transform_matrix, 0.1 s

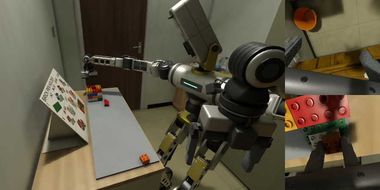R 351 -693 866, 0 0 -100, 97 -22 0, 30. L 400 300 1075, 0 0 -100, -75 66 0, 110. Base. Camera 677 380 1331, -55 -71 -43, -81 59 6
right matrix: 0.222 0.975 -0.002 0.351 0.975 -0.223 -0.002 -0.693 -0.002 -0.002 -1.000 0.866; gripper: 0.030
left matrix: -0.665 -0.747 -0.005 0.400 -0.747 0.665 -0.001 0.300 0.004 0.003 -1.000 1.075; gripper: 0.110
base: 0.000 0.000 0.000

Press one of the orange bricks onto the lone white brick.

right matrix: 0.222 0.975 -0.002 0.351 0.975 -0.222 -0.002 -0.692 -0.002 -0.001 -1.000 0.864; gripper: 0.000
left matrix: -0.665 -0.747 -0.005 0.399 -0.747 0.665 -0.001 0.300 0.004 0.003 -1.000 1.075
